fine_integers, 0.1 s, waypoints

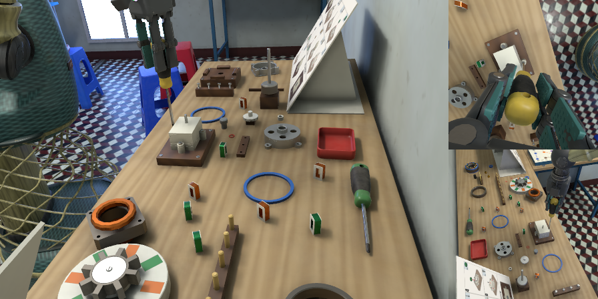R 533 -579 208, 2 -1 -100, -53 85 -2, 31. Camera 562 -1341 423, 10 86 -51, 98 -16 -8
53324,-57868,20835,-8592,30100,-252,3066

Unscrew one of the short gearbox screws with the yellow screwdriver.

53557,-58042,20600,-18505,25212,123,2126
